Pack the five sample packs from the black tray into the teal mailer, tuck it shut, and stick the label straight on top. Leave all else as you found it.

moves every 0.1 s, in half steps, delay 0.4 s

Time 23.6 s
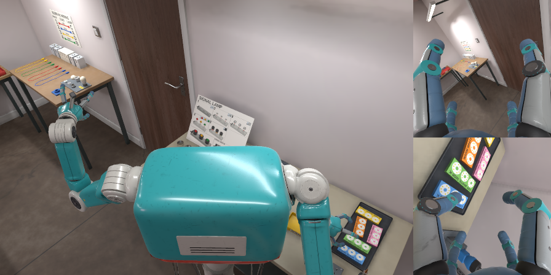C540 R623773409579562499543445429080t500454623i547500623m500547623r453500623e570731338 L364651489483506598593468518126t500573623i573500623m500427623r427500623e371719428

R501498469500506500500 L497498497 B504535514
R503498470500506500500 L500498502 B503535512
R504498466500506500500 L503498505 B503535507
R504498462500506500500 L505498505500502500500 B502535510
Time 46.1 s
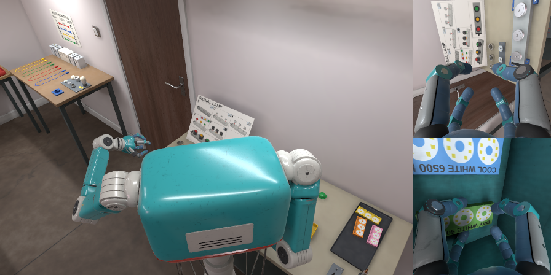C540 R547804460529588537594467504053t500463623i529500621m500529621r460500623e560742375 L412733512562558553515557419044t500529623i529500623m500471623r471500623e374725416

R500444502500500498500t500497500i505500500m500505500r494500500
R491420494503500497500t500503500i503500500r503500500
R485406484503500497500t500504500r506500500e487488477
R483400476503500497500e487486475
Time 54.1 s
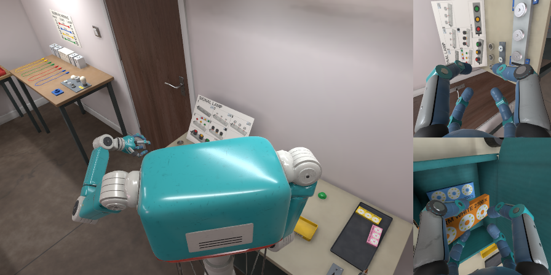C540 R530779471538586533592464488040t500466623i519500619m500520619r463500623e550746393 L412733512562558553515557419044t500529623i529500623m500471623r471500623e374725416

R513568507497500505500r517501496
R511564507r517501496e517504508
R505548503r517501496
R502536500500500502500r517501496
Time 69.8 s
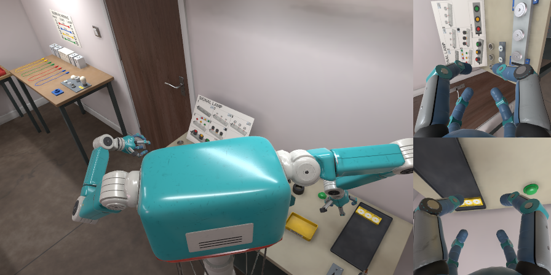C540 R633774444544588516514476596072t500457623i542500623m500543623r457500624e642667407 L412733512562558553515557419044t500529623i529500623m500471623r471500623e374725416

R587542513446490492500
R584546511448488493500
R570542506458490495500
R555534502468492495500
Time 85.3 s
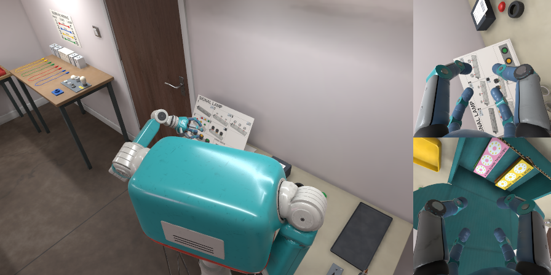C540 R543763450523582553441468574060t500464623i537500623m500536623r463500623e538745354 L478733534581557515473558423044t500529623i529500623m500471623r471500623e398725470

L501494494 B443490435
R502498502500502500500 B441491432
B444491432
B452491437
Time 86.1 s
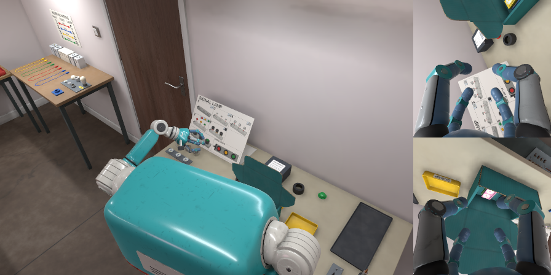C540 R536763417528582550449468580060t500464623i537500623m500536623r463500623e521745321 L480733507582557506465558426044t500529623i529500623m500471623r471500623e393725452

R496498501500498500500 L494498501
hold
R497496495
hold
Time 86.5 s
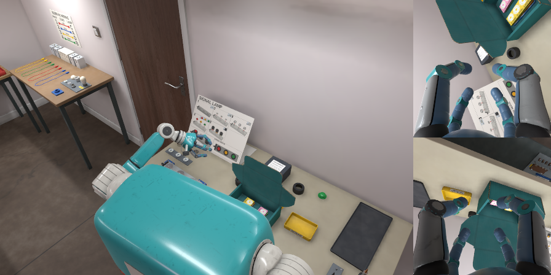C540 R536763404533582548456468584060t500464623i537500623m500536623r463500623e513745310 L489733499582557499459558430044t500529623i529500623m500471623r471500623e397725451

hold
hold
hold
B500500500
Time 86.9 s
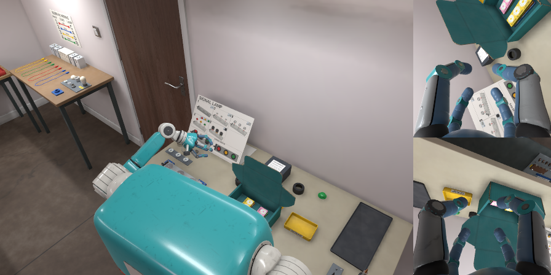C540 R536763403533582548456468584060t500464623i537500623m500536623r463500623e513745310 L489733498582557499458558430044t500529623i529500623m500471623r471500623e398725451

R500504500 L500504500
R502516502e506520499 L502516502e493512503
R500530498e508538500 L498530500e490526506
R498540498e508546500 L498540498e491538504
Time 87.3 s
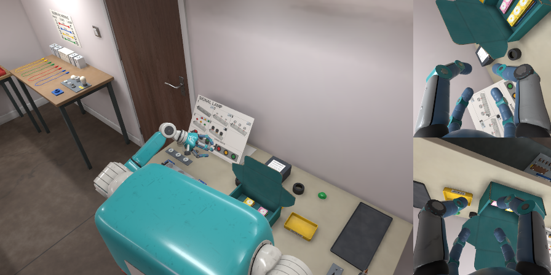C540 R536763403533582547457468584060t500464623i537500623m500536623r463500623e513745310 L489733499582557498458558430044t500529623i529500623m500471623r471500623e398725451

R498548500e509544496 L500548498e494540501
R500550500e507542495 L500550500e494540499
R500544500e505542497 L498544500e496538501
R498538500e504542501 L498538500e495536503
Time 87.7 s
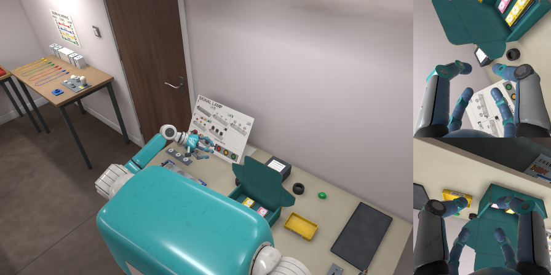C540 R536767403533582547457468584060t500464623i537500623m500536623r463500623e514748309 L489737499582557498458558430044t500529623i529500623m500471623r471500623e397728452

R498538500e504542501 L500538498e497538503
R500538498e504542501 L500538500e497538503
R500538498e504542501 L500538500e498538502
R500538500e504542501 L498538500e498538502
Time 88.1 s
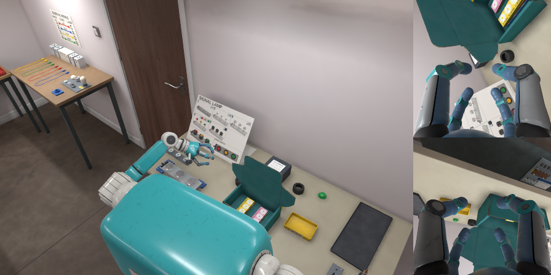C540 R536778403533582547457468584060t500464623i537500623m500536623r463500623e515758309 L489748499582557498458558430044t500529623i529500623m500471623r471500623e396737452

R500536500e504542501 L498536498e495538503
R500536500e504542501 L500536500e495536503
R500530500e503542503 L500530500e497534505
R500518500e503534505 L500516500e496524507
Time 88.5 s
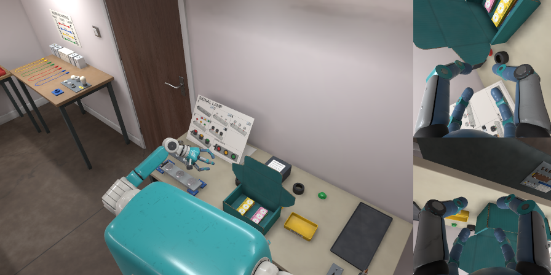C540 R536787403533582547457468584060t500464623i537500623m500536623r463500623e516767309 L489757499582557498458558430044t500529623i529500623m500471623r471500623e395745453

Le497508505
hold
hold
hold
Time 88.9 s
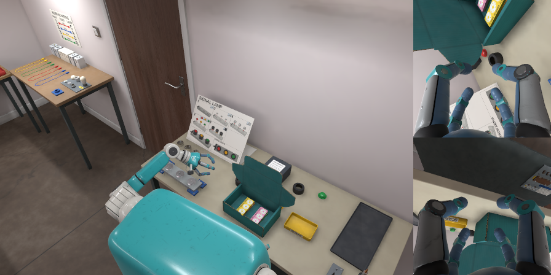C540 R536795403533582547457468584060t500464623i537500623m500536623r463500623e517776309 L489765499582557498458558430044t500529623i529500623m500471623r471500623e394753453

hold
R530484521515496518500t500501499i499500500m500499500r501500500 L510498510502512498500t500499500i499500500m500501500r501500500
R562466545529492537500t500505499i493500499m500494499r507500499 L520496521505522497500t500500501
R580456557535490545500t500503500i497500500m500498500r503500500 L529494527505526495500t500496499i494500498m500506498r506500498
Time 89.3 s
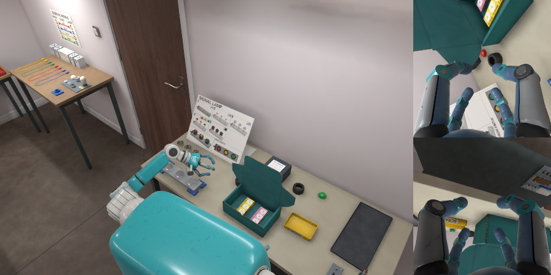C540 R536796403533582548456468584060t500464623i537500623m500536623r463500623e517778310 L489765499582557498458558430044t500529623i529500623m500471623r471500623e394753454

R581456557537488545500t500504501i496500501m500496501r504500501 L527496527505528495500t500498500i498500500m500502500r502500500
R580454555537488547500t500504501i497500501m500497501r503500501 L523494526505528495500t500496499i495500499m500505499r505500499
R582450555536490549500t500505500i496500500r504500500 L525494526507528495500t500499500i500500501m500500501r500500501
R584448554534490551500t500506500i495500500m500495500r505500500e574496554 L527494527507528495500t500497499i496500499m500504499r504500499
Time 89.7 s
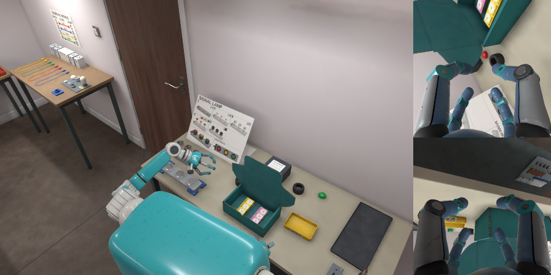C540 R542793408520580556459455579057t500465623i535500623m500535622r465500623e522779312 L491765501582557493453559435043t500528623i528500623m500472623r472500623e397752457

R588444548529492554500t500505500i495500500m500495500r505500500e576490562 L527494527505526495500t500501501i501500501m500499501r499500501
R590438537509496553500i495500500m500495500r505500500 L526494520505524495500t500497499i496500499m500504499r504500499
R591434524489500551500t500503499i496500499m500497499r504500499 L524494512505520497500t500501501i501500501m500499501r499500501
R586442529475502548500t500506497i491500497m500492497r509500497 L524494503504514499500
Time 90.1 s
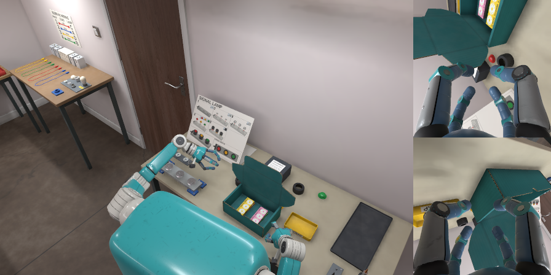C540 R559783421489565575475425561048t500470623i531500623m500531623r469500623e538781321 L497765507581554478443564448035t500525623i524500622m500476622r476500622e409748464

R571456539472502543500t500499500i499500500m500499500r501500500 L522496495502510498500
R539470544479502530500t500498501m500500501 L521496490502506498500
R507482541486502517500 L519496490502504500500i501500500m500499500
R492490525i502500501 L512496490500504500500
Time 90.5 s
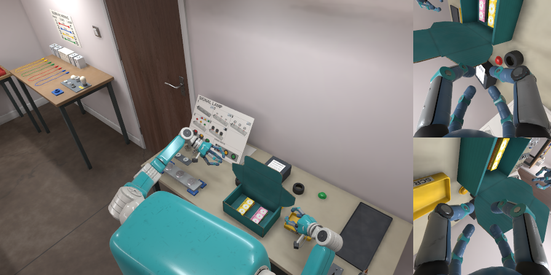C540 R578771430464550579505417555037t500475623i525500623m500526623r475500623e557776337 L503764511577553465437567462032t500523622i523500622m500477622r477500622e421741470

hold
R498500500500500500500
hold
hold
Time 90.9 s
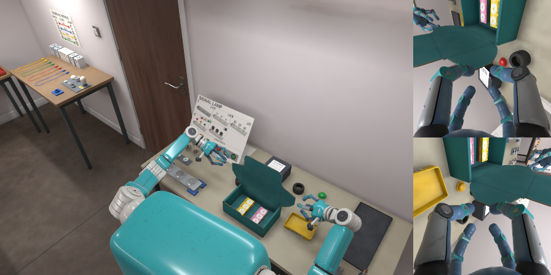C540 R587765438453553571523430568035t500476623i523500623m500524623r477500623e570766351 L507764510576553462435568466035t500525623i524500623m500476623r476500623e427739471

hold
hold
hold
L498498500
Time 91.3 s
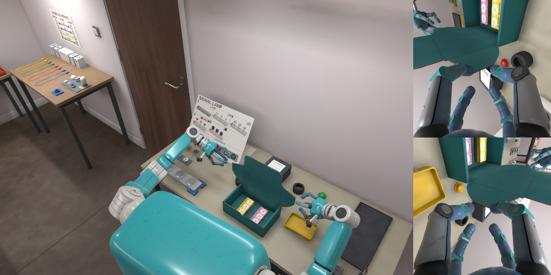C540 R586764440452553570525432569036t500475623i524500623m500525623r476500623e570766352 L508764509575553460435568467036t500525623i525500623m500475623r476500623e428739471

hold
hold
L498496498
hold
R492496506 L508496494
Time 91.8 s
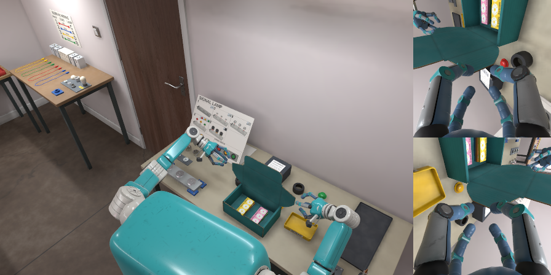C540 R586764440452553570524432569036t500475623i524500623m500525623r476500623e570766352 L508764509575553461435568467036t500525623i525500623m500475623r476500623e428739471

R481496522502498500500 L526496483502500500500
R470496532t500502499i497500499m500498499r502500499 L537498473t500497499i497500499m500503499r503500499
R468496532t500507498i490500497m500491497r509500497 L538498469t500493498i491500497m500509497r509500497
R467496527t500505500i495500500m500496500r504500500 L531498470t500495500i495500500m500505500r505500500
R470498524m500497501r502500501e482500518 L527496473t500497501m500503501
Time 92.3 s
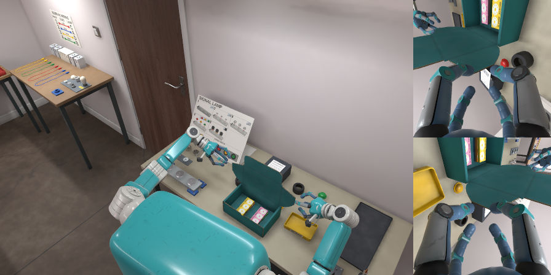C540 R586764441452553570524432569036t500475623i524500623m500525623r476500623e570766352 L509764509575553461435568467036t500525623i525500623m500475623r476500623e428739471

R477496519t500502501i498500501m500498502r501500502e484500517 L521496478t500497501i498500502m500502502r502500502
R485496511t500504501i496500501m500497501r503500501 L513498487t500495500i496500501m500504501r504500501
R491498504t500504500i496500500m500495500r505500500 L506498493i495500500m500504500r504500500
R496498501t500503499i496500498m500495498r505500498 Lt500496498i494500497m500507497r506500497
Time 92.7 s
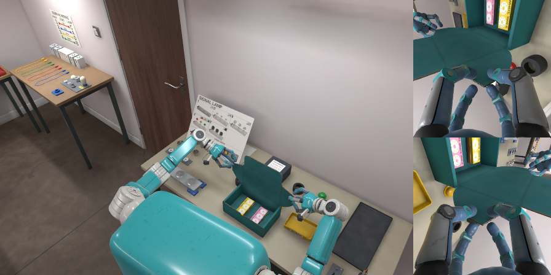C540 R578764448451553570524431569026t500480622i519500622m500520622r481500622e567765356 L517764503575553461435568467025t500520623i519500622m500481622r481500622e431741469

Rt500507497i489500495m500488495r511500495 Lt500491496i488500494m500513494r513500494
Rt500502499i496500499m500497499r503500499 L500498498t500500501i500500501m500501500r501500500
Rt500504499i494500498m500494498r506500498 Lt500499502i500500502m500501502r501500502
Rt500507497i490500495m500490495r510500495 Lt500501500i501500500m500500501r499500500
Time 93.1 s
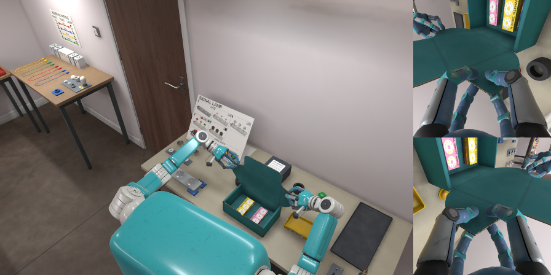C540 R575764451451552570524431569019t500484623i516500623m500516623r484500623e565765358 L520764501575553461435568467017t500515623i516500623m500484623r484500623e432742468

Rt500510494i485500491m500486491r514500491 Lt500493496i490500495m500511495r510500495
Rt500508495m500487492r512500492 Lt500488493i482500490m500518489r518500490
Rr511500493 Lt500492497i489500495m500512494r512500495
Lr510500495
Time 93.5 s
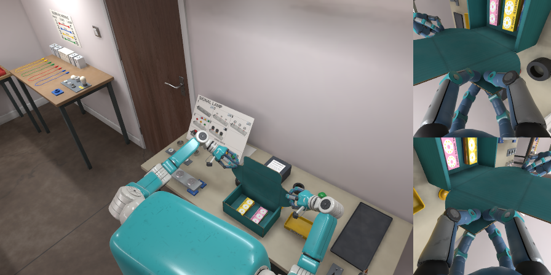C540 R575764451451552570524431568008t500489621i510500621m500510621r490500621e565765358 L520764500575553461435568467010t500512623i512500623m500488623r488500623e432742468

Lt500494497i489500494m500511494r510500494
Lt500493496
Ri486500491 Li488500493m500512493r511500493
hold
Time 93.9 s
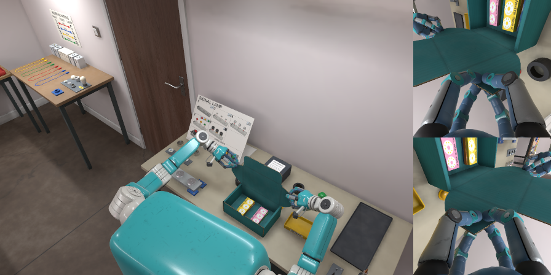C540 R575764451451552570524431569004t500491620i509500621m500509620r492500620e565765358 L520764500575553461435568467004t500509621i509500621m500491622r492500621e432742468

Lr512500493
Lt500492496i487500492m500513492
hold
R500494498 Lt500492495i486500492r513500492
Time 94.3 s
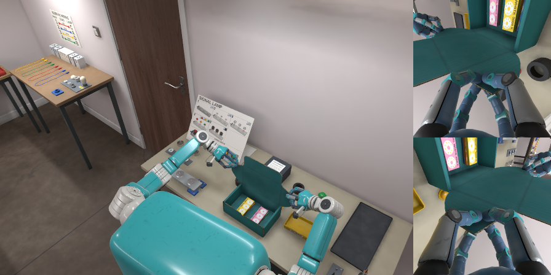C540 R575764451451552570524431569004t500491620i509500621m500509620r492500620e565765358 L520764500575553461435568467004t500509622i509500621m500491622r492500621e432742468

hold
Li486500491m500514491
hold
Lt500491495i485500491m500515491r514500491
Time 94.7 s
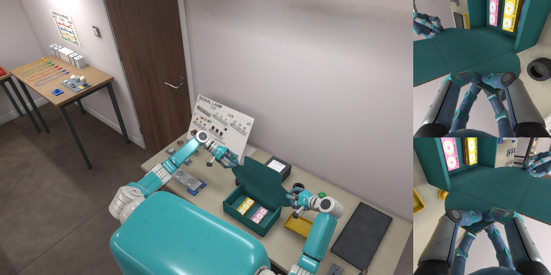C540 R575764451451552570524431569004t500491620i509500621m500509620r492500620e565765358 L520764500575553461435568467003t500509622i509500621m500492622r492500621e432742468

Lr515500491
Re522498482 Li484500490m500515490
Re546494467
Re556488461
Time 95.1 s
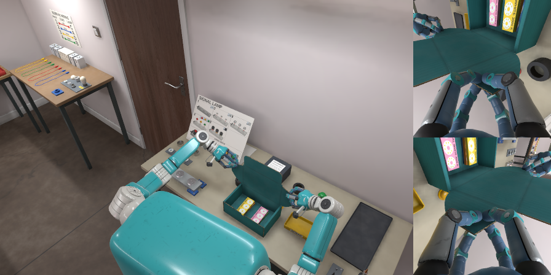C540 R575764451451552570524431569004t500491620i509500621m500509620r492500620e565765358 L520764500575553461435568467003t500509621i509500621m500492622r492500621e432742468

Re556484461
R499496496t500506497i485501491m501488493r510501494e557478464
Re557474466
R497496495500508502500e547478463 L495498495500490500500
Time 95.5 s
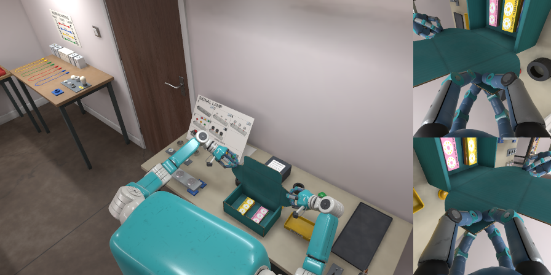C540 R575764451451553570524431569004t500491620i509500621m500509620r492500620e570765355 L520764500575553461435568467003t500509621i509500621m500492622r492500621e432742468

R490498492497528503500e519500459 L492498490498474502500
R483498486497542505500i485501490m501488492r510501494 L489498483495462503500
R478498487496546507500i485501490m501488492r510501494 L488498481493456503500
R478498489496548507500t500505497i486501491m501488493r511501494 L490500479491452502500
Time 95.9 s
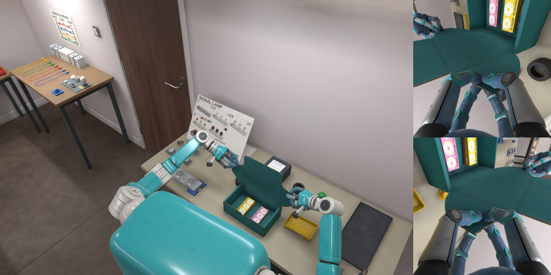C540 R575764451452553570524431568004t500491620i509500621m500509620r492500620e582760348 L520764500576553461435568467003t500509621i509500621m500492622r492500621e432742468

R475498492499550506500i486501491m501488493r511501494 L495500478492450500500
R473500494499550506500i486501490m501488492r511501493 L495500474494450501500
R470500495498552508500i485501490m501488492r511501493 L498502471494450501500
R470500497501552506500i485501490m501488492r511501493e406538518 L501502469494448499500
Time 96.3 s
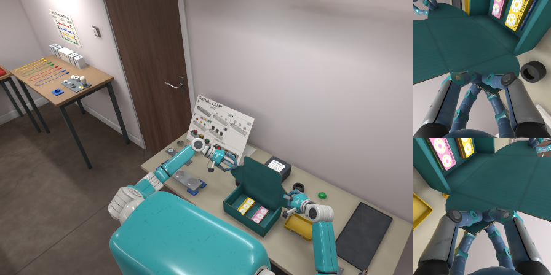C540 R573764449472553580547435560003t500492620i509500621m500509620r491500620e582763340 L519764498583553482446566447003t500508621i509500621m500492622r492500621e422750463

R471500502501552506500i485501490m501489493r511501494 L505504470492448498500
R469500503501552506500i485501490m501489493r511502494 L507504471492448498500m501514491r515499490
R468502505501550506500i485502490m501489493r511502494 L509504469492448498500
R470502506502546509500i486502490m501489493r511502494 L510504472491452496500
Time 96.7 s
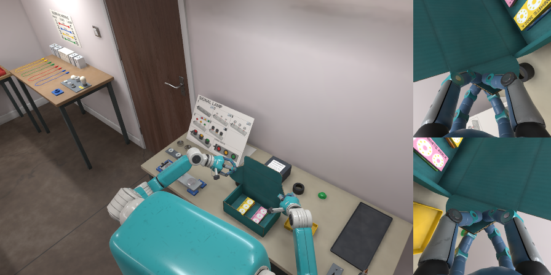C540 R568764447501553585568438538003t500492620i509500620m500508620r491500620e568771339 L518764493584553511470563428002t500508621i509500621m500492621r492500621e414757456

R470504508504542511500i486502491m501489494r511502494 L510504472489458493500
R468508505506534512500i486502491m501489494r511502494e450498511 L507508471487466493500m501513492r515499490
R466514496508524510500i486502491m501489494r511502494e477502495 L501514469488474491500
R466522486506516508500i486502491m501489494r511502494e478506481 L493522468492484492500
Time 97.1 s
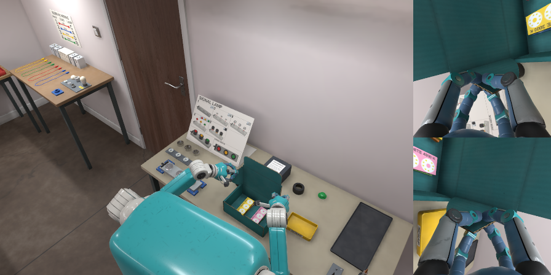C540 R563764448530552580580441509003t500491620i509500620m500508619r491500620e547776344 L519764488576552539501560420002t500508621i509500621m500492621r492500621e418767444

R466530480505508507500i486502491m501489494r511502494 L485530466493492494500
R468536477503500503500i485502491m501490494r511502493 L480538469497498497500t500490494m501512493r516499490
R471544475500496498500i485502491m501489494r512502493 L480544471500504498500
R475550474499494496500i485502490m501489493r512502492 L479550475504506501500
